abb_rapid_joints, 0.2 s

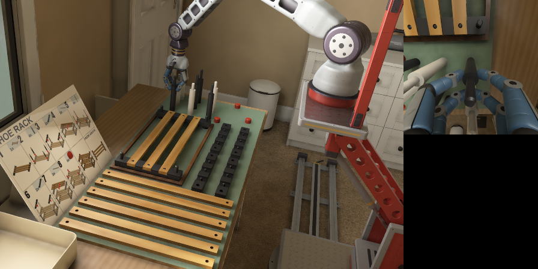R joints 20 66 75 0 39 -20, 804 -230 123, 0 0 -100, 100 0 0, 18, tips 18 -17 146, 18 17 146, -18 5 142, -18 -6 142. Torso joints 573. Base. Camera 327 1425 855, 17 -86 -49, -96 -25 11
MoveAbsJ [20.0,66.0,74.7,0.1,39.1,-20.2], vmax, fine, tool0;
g_MoveTo 18.1;
Set_thumb [18.4,-17.0,145.8];
Set_index [18.4,17.1,145.9];
Set_middle [-18.4,5.1,141.8];
Set_ring [-18.4,-5.8,141.8];
Set_torso [573.0];
Set_base [0.0,0.0,0.0];

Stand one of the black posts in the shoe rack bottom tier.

MoveAbsJ [19.9,64.2,75.6,0.2,40.0,-20.1], vmax, fine, tool0;
g_MoveTo 3.1;
Set_thumb [18.4,0.4,138.1];
Set_index [18.4,-8.3,134.1];
Set_middle [-18.4,-7.9,135.2];
Set_ring [-18.4,7.3,135.1];
